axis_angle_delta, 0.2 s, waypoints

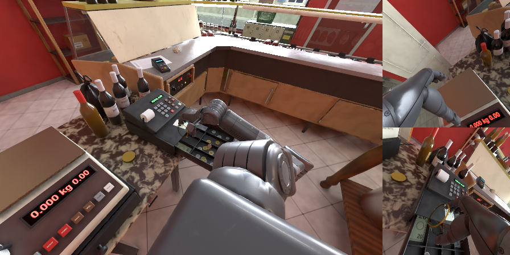R 302 -478 181, 12 -6 -99, 96 -25 13, 74, tips 14 3 126, 21 93 127, 4 90 126, -12 90 122, -28 92 108. L 551 -21 510, 0 0 -100, -100 0 0, 96, tips 15 12 123, 21 -106 124, 4 -106 125, -13 -107 122, -28 -104 102. Camera 58 -73 673, 34 -62 -71, -86 -52 4

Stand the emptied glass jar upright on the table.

right position: 2.2 3.3 1.3; rotation: 0.91 -0.40 0.04 12.3; gripper: 5.9; thumb: -0.2 2.3 0.0; index: 0.0 -0.6 0.1; middle: 0.0 -1.4 -0.2; ring: 0.0 -0.3 0.0
left position: 0.0 0.0 0.0
